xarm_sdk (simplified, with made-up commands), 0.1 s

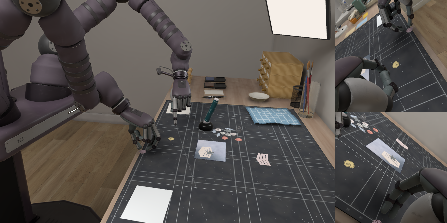R 477 81 28, 9 3 -100, 98 17 9, 18, tips 15 26 139, 24 59 141, 6 59 140, -9 32 70, -22 32 63. L 513 338 48, 0 0 -100, -34 94 0, 0, tips 32 -82 98, 22 -121 138, 5 -32 67, -9 -30 61, -22 -31 56. Camera 828 -732 509, -29 88 -37, 95 32 2
right.set_servo_cartesian([477.1, 81.2, 27.9, 174.8, -0.6, 99.8])
right.set_gripper_position(135)
right.move_thumb(15.3, 25.7, 139.4)
right.move_index(23.6, 58.6, 140.7)
right.move_middle(6.4, 59.0, 140.1)
right.move_ring(-8.9, 32.0, 70.1)
right.move_little(-22.5, 31.7, 62.9)
left.set_servo_cartesian([513.1, 338.3, 47.7, -179.9, 0.0, -160.3])
left.set_gripper_position(0)
left.move_thumb(32.4, -81.6, 97.7)
left.move_index(22.3, -120.9, 137.5)
left.move_middle(5.5, -31.6, 66.7)
left.move_ring(-9.2, -29.6, 61.0)
left.move_little(-21.8, -30.7, 56.2)

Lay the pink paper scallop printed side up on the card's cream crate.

right.set_servo_cartesian([476.7, 82.3, 17.6, 174.6, -0.4, 99.8])
right.set_gripper_position(139)
right.move_thumb(15.4, 25.4, 139.5)
right.move_index(24.1, 59.4, 140.4)
right.move_middle(6.5, 59.2, 140.2)
right.move_ring(-8.9, 32.2, 70.6)
right.move_little(-22.0, 31.7, 63.2)
left.set_servo_cartesian([513.1, 338.2, 47.8, -179.9, 0.0, -160.3])
left.move_thumb(32.4, -81.9, 97.6)
left.move_middle(5.5, -31.6, 66.6)
